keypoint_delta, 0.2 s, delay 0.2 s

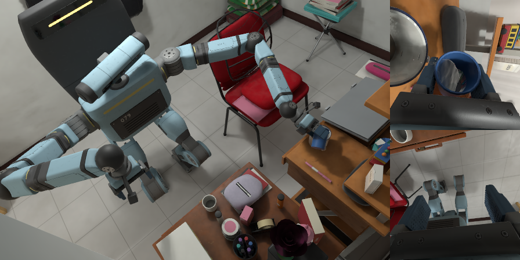R -366 772 369, 0 100 0, -79 0 -61, 94. L 320 1056 646, 69 37 -63, 8 -89 -45, 54. Camera 1191, -17 80 57, 98 21 0

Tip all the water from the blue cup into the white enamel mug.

R500500500 L503503503511502516493490485
